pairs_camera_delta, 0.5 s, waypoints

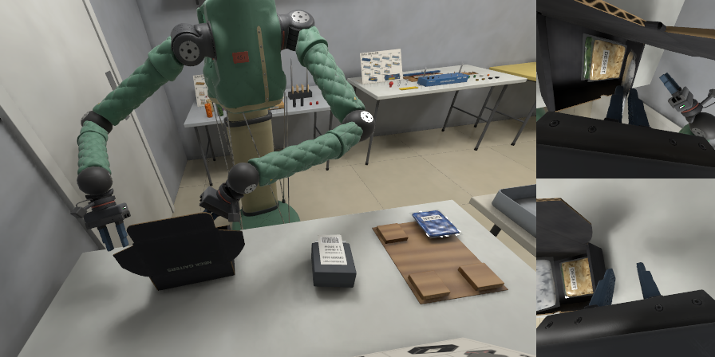R -471 207 752, 25 96 11, -96 26 -5, 36. L -206 140 745, -66 68 32, -73 -48 -49, 10. Base. Camera 709, -8 -81 -58

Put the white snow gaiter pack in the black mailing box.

R: position x=+0 y=+0 z=+0 | L: position x=-40 y=+66 z=+35 rotation rx=-0.3 ry=+0.1 rz=+1.2 grip=+40
